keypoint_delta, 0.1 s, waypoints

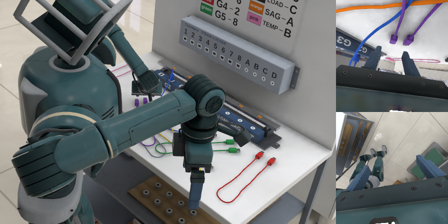R 104 679 749, 0 100 0, 5 0 -100, 110. L 0 1040 1638, -3 70 71, -100 2 -7, 50. Base. Camera 1090, 5 56 82, 100 -8 0

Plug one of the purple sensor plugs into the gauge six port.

R500500500 L500500500 B500500500
